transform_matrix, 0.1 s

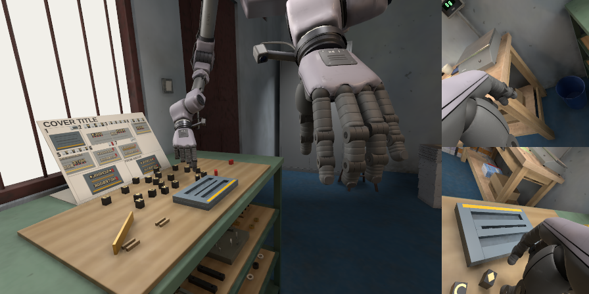R 188 -327 73, 1 0 -100, 95 32 1, 16, tips 15 25 124, 22 68 125, 5 44 74, -11 40 66, -27 37 60. L 622 -38 217, 0 0 -100, -100 0 0, 96, tips 15 12 123, 26 -105 124, 5 -106 125, -16 -106 122, -40 -102 103. Base. Camera 890 -128 292, -97 -12 -21, -12 99 -5
right matrix: -0.321 0.947 0.007 0.188 0.947 0.321 0.000 -0.327 -0.002 0.006 -1.000 0.073; gripper: 0.016; thumb: 0.015 0.025 0.124; index: 0.022 0.068 0.125; middle: 0.005 0.044 0.074; ring: -0.011 0.040 0.066; little: -0.027 0.037 0.060
left matrix: 0.000 -1.000 0.000 0.622 -1.000 0.000 0.000 -0.038 0.000 0.000 -1.000 0.217; gripper: 0.096; thumb: 0.015 0.012 0.123; index: 0.026 -0.105 0.124; middle: 0.005 -0.106 0.125; ring: -0.016 -0.106 0.122; little: -0.040 -0.102 0.103
base: 0.000 0.000 0.000

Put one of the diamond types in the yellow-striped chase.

right matrix: -0.330 0.944 0.004 0.185 0.944 0.330 -0.002 -0.324 -0.003 0.003 -1.000 0.059; index: 0.023 0.068 0.125
left matrix: 0.000 -1.000 0.000 0.621 -1.000 0.000 0.000 -0.038 0.000 0.000 -1.000 0.217
